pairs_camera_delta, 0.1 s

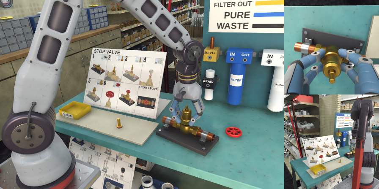R 163 88 781, 8 90 43, -88 -14 45, 26, tips 19 -20 145, 18 22 146, -18 22 146, -18 -21 145. Camera 514, -7 -90 -43

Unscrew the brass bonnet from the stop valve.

position x=+0 y=-1 z=+0 rotation rx=-1.8 ry=-22.0 rz=-10.6 grip=-15 thumb thumb_x=-1 thumb_y=+34 thumb_z=-19 index index_x=+1 index_y=-47 index_z=-30 middle middle_x=+1 middle_y=-46 middle_z=-29 ring ring_x=+1 ring_y=+45 ring_z=-28
